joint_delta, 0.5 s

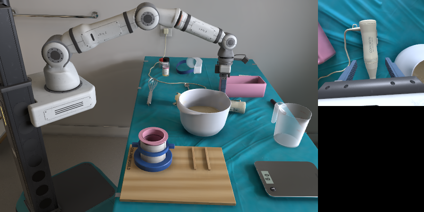R joints 34 64 49 -8 67 -159, 651 -436 112, -6 -11 -99, -79 -60 12, 74. Torso joints 490. Base. Camera -373 -1160 701, 57 66 -49, 76 -65 2

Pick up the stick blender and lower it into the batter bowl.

R506578463510484494498 B500500500
